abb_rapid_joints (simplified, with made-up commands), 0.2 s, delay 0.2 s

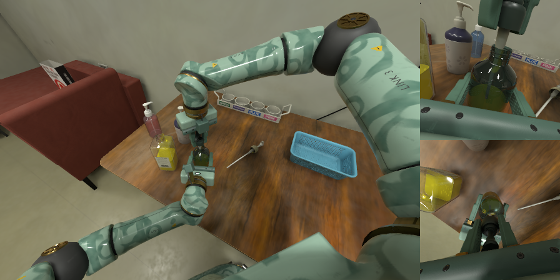R joints 115 25 -114 97 -102 85 -147, 504 -110 168, -1 0 -100, 16 -99 0, 29. L joints 49 7 -90 88 -27 -69 -69, 512 -119 72, 90 -42 -13, -43 -90 -2, 62. Torso joints 272. Base. Head -20 48. Camera 168 -27 555, 63 -23 -74, -34 -94 0
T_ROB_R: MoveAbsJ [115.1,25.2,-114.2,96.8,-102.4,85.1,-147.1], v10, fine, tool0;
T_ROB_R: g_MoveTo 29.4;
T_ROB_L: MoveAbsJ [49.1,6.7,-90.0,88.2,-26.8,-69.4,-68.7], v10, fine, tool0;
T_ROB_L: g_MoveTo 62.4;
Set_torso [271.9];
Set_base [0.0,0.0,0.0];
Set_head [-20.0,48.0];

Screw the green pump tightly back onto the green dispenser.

T_ROB_R: MoveAbsJ [114.8,25.5,-114.3,96.9,-102.6,84.8,-147.0], v20, fine, tool0;
T_ROB_R: g_MoveTo 24.2;
T_ROB_L: MoveAbsJ [49.1,6.7,-90.0,88.2,-26.6,-69.4,-68.8], v10, fine, tool0;
T_ROB_L: g_MoveTo 57.0;
Set_head [-19.9,47.9];
